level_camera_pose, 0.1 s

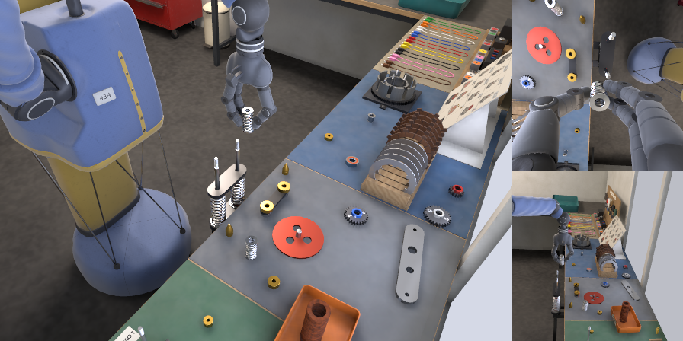R 1 547 779, 1 100 0, -83 1 56, 17, tips 0 -21 176, 15 19 178, -15 17 178. Base. Camera 782, 2 68 73, 100 -3 0
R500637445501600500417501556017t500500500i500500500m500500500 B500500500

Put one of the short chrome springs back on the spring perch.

R494640445500600500417500556002t500511496i500493498m500492497
